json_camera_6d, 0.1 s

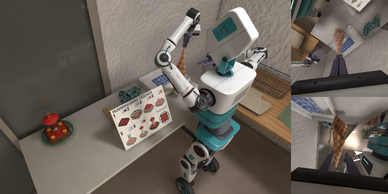R 463 -268 1540, -84 38 -39, 54 58 -61, 45. L 268 -353 1268, 3 38 92, -100 1 2, 2. Base. Camera 1120, 0 -72 -69
{"right": {"position": [0.463, -0.268, 1.540], "rotation": [0.003, 0.722, 0.692, 0.544, 0.579, -0.607], "gripper": 0.045}, "left": {"position": [0.268, -0.353, 1.268], "rotation": [0.003, 0.923, -0.385, -1.000, 0.012, 0.022], "gripper": 0.002}, "base": [0.000, 0.000, 0.000]}

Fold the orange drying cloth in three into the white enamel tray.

{"right": {"position": [0.463, -0.268, 1.540], "rotation": [0.003, 0.722, 0.692, 0.544, 0.579, -0.607], "gripper": 0.045}, "left": {"position": [0.268, -0.355, 1.268], "rotation": [-0.087, 0.919, -0.386, -0.996, -0.073, 0.049], "gripper": 0.000}, "base": [0.000, 0.000, 0.000]}
